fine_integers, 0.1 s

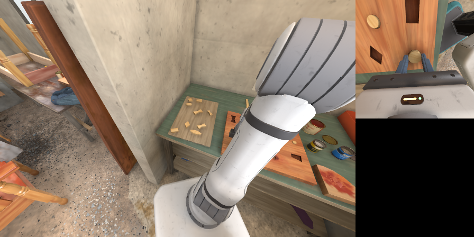R 274 -237 44, 0 0 -100, -83 56 0, 35. Base. Camera 2 134 627, 67 -14 -73, -21 -98 0
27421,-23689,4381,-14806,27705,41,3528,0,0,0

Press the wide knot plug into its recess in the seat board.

27418,-23684,3961,-14805,27703,31,2500,-5,-2,1
